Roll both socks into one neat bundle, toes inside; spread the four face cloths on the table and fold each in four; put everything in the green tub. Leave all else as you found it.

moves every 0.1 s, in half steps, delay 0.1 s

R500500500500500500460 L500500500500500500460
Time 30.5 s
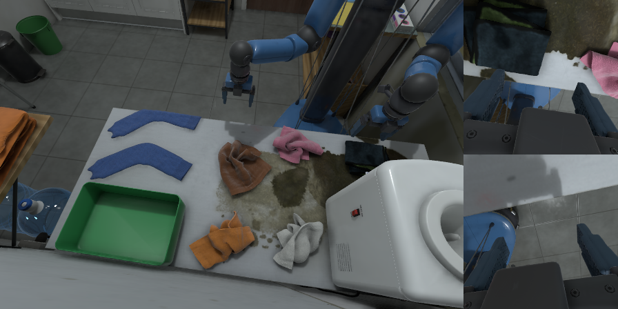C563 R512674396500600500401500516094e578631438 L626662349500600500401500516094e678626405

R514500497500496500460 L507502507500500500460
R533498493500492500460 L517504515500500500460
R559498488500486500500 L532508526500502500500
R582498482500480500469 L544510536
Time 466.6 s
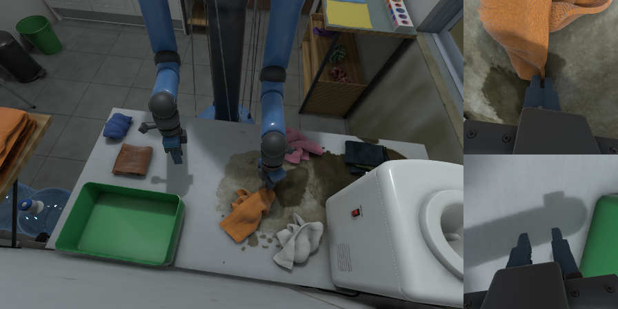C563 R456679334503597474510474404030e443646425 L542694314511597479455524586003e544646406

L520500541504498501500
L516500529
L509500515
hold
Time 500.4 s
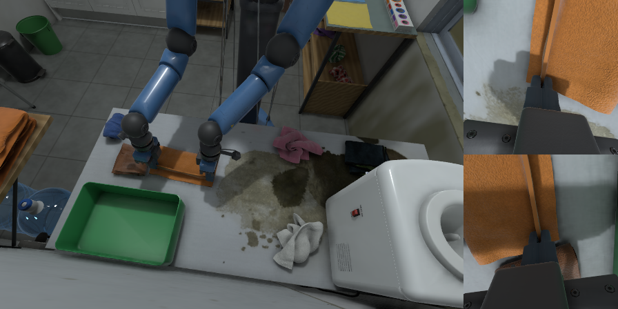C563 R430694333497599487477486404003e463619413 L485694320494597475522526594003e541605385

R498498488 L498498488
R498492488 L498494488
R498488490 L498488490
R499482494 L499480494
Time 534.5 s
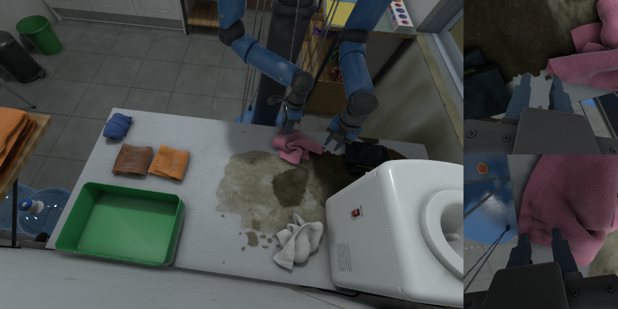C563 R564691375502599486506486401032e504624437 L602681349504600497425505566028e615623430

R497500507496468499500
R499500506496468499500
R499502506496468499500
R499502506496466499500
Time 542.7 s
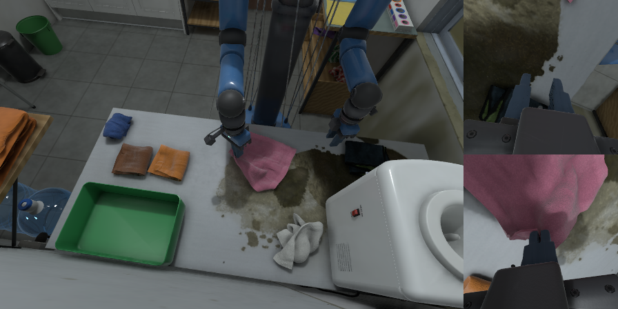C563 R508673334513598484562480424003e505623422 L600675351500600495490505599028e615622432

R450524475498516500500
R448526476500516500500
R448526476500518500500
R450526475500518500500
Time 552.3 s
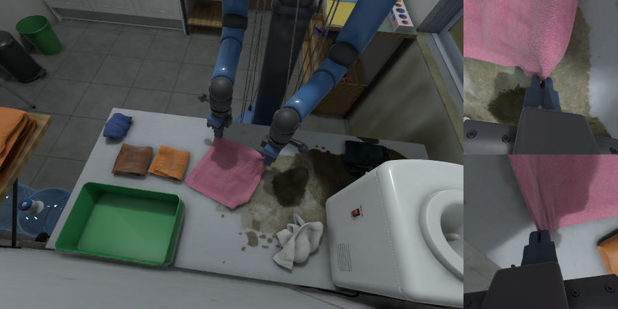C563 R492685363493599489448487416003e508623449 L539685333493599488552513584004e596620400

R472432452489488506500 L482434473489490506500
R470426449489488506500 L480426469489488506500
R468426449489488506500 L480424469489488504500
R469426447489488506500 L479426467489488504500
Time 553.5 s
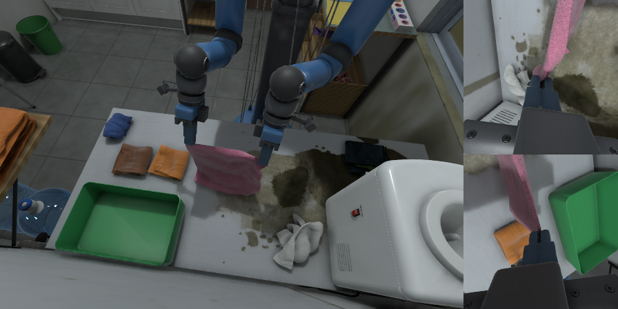C563 R472639327488590458474457414003e502622421 L526640312488590458526543586004e586615390

R474444442487488505500 L480444463486490503500
R477456443488488502500 L483456467488490502500
R479468447490490502500 L484468469490490502500
R484480458492492502500 L487480474492492502500
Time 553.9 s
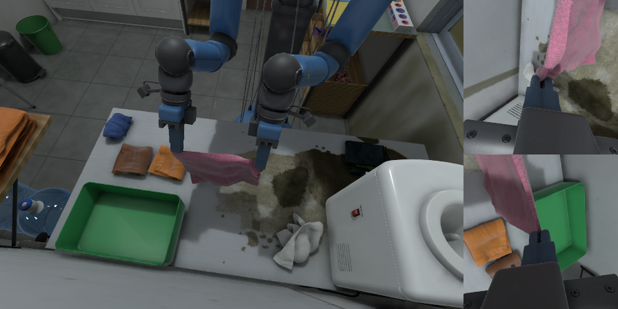C563 R466628313490585449484448416003e496619408 L521628303490585448517553583004e579610385

R488486472494494501500 L492486481494494501500
R495492485 L496492491
hold
L502500502500498500500
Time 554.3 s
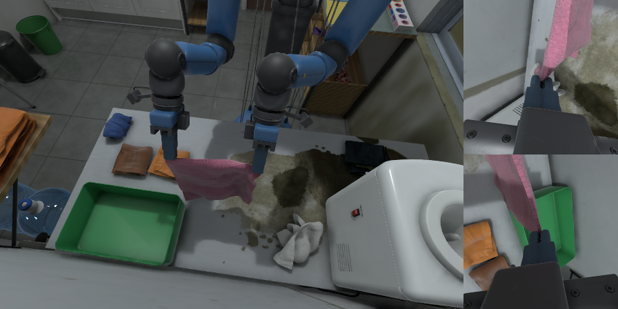C563 R464626309491584446486446417003e494618405 L519626300491584446514555582004e577609383

hold
hold
hold
hold
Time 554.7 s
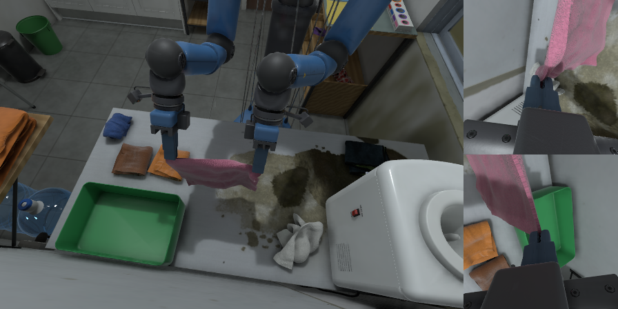C563 R464626309491584446486446417003e494618405 L520626300492584446514555583004e577609383

L500498500
hold
hold
hold
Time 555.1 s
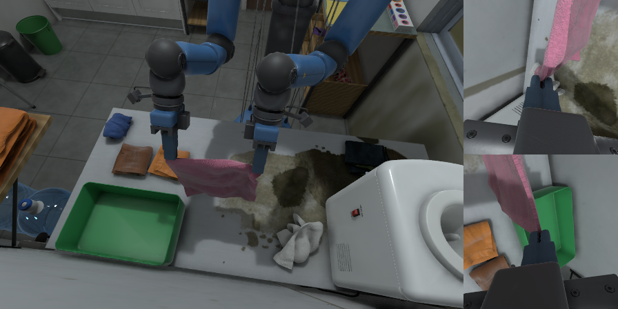C563 R464626309491584446486446417003e494618405 L520626300492584446514555583004e577609383

hold
hold
hold
hold
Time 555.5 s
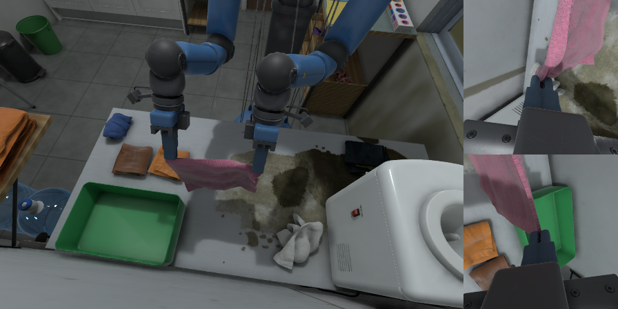C563 R464626309491584446486446417003e494618405 L520626300492584446514554583004e577609383

hold
hold
hold
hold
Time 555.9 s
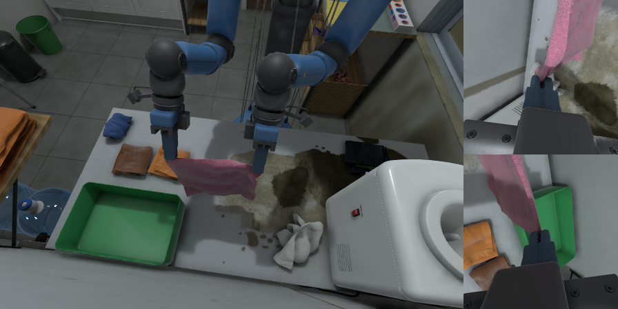C563 R464626309491584446486446417003e494618405 L520626300492584446514555583004e577609383

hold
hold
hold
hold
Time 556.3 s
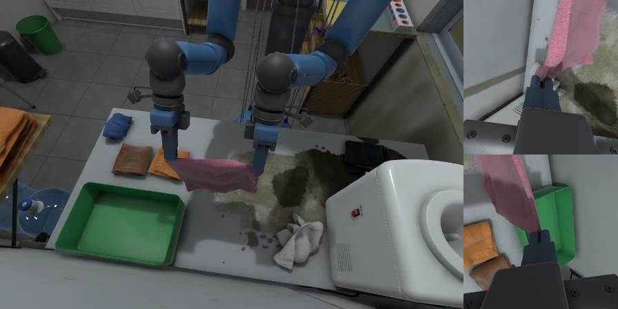C563 R464626309491584446486446417003e494618405 L520626300492584446514555583004e577609383

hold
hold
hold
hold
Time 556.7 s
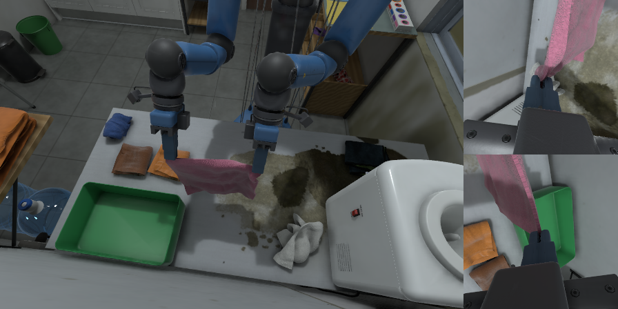C563 R464626309491584446486446417003e494618405 L520626300492584446514555583004e577609383

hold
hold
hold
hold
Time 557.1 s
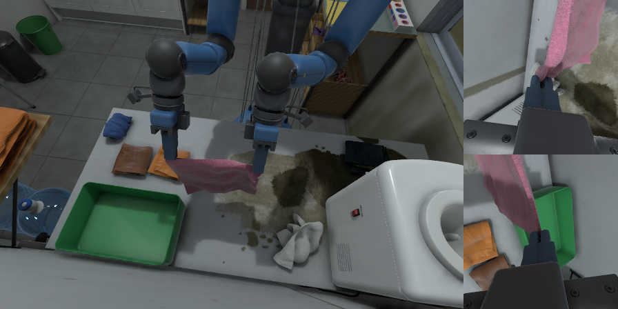C563 R464626309491584446486446417003e494618405 L520626300492584446514555583004e577609383

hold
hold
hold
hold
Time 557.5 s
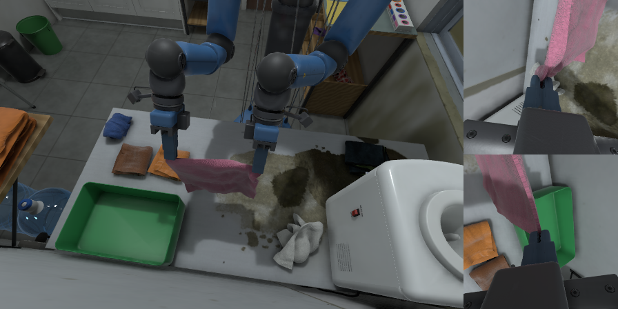C563 R464626309491584446486446417003e494618405 L520626300492584446514555583004e577609383

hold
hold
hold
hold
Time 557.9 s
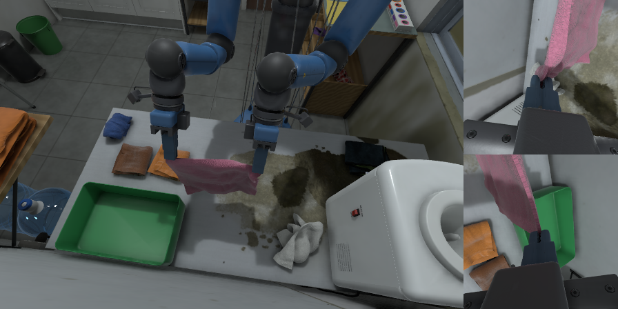C563 R464626309491584446486446417003e494618405 L520626300492584446514555583004e577609383

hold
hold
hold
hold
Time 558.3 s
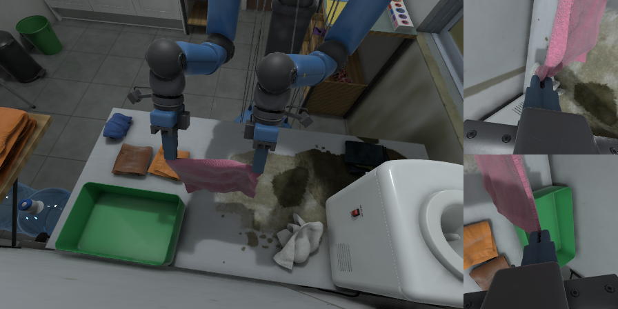C563 R464626309491584446486446417003e494618405 L520626300492584446514555583004e577609383

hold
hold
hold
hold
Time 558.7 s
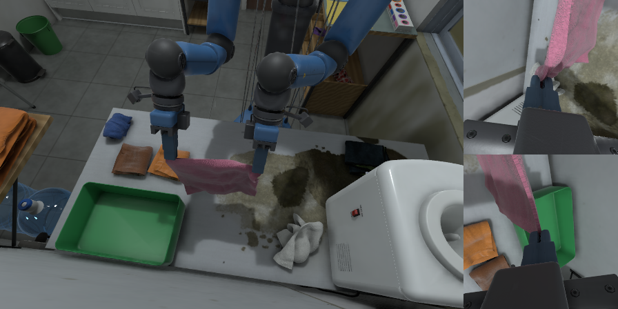C563 R464626309491584446486446417003e494618405 L520626300492584446514555583004e577609383

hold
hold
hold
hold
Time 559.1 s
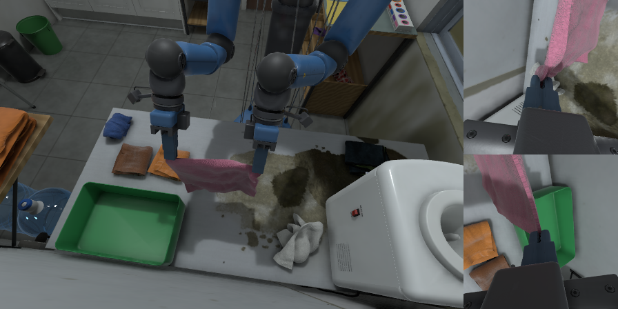C563 R464626309491584446486446417003e494618405 L520626300492584446514555583004e577609383

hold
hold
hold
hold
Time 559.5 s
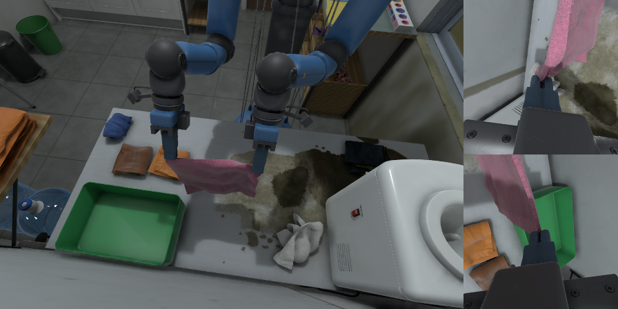C563 R464626309491584446486446417003e494618405 L520626300492584446514555583004e577609383

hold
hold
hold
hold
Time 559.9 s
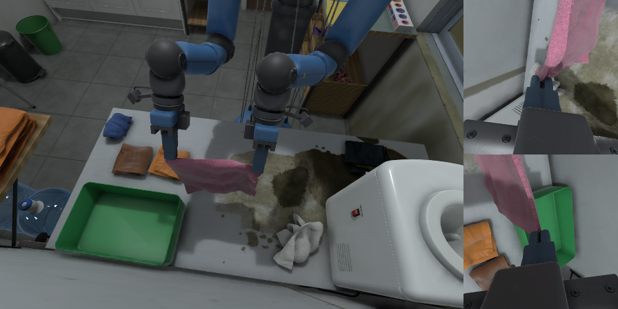C563 R464626309491584446486446417003e494618405 L520626300492584446514555583004e577609383

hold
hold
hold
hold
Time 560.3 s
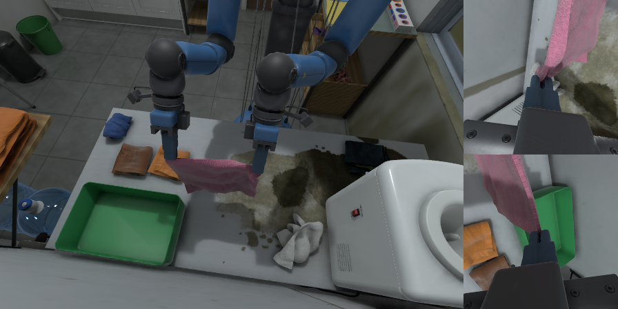C563 R464626309491584446486446417003e494618405 L520626300492584446514555583004e577609383

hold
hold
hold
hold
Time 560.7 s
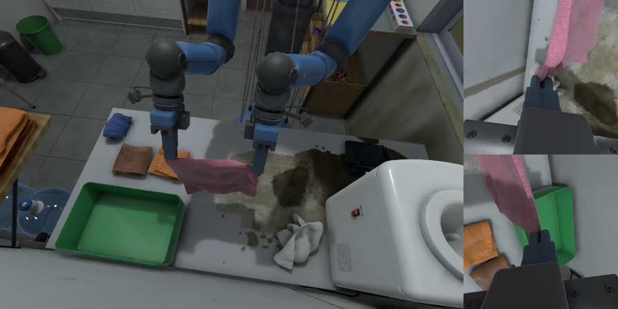C563 R464626309491584446486446417003e494618405 L520626300492584446514555583004e577609383

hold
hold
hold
R501506496 L501508496
R504516491 L504518491
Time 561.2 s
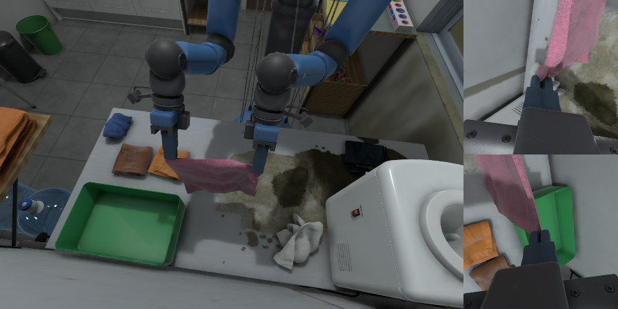C563 R464626309491584446486446417003e494618405 L520626300492584446514555583004e577609383

R505528485 L507528484
R505534485 L507534484
R504536499 L504536499500500502500
R502534520504500501500 L502534518502500502500
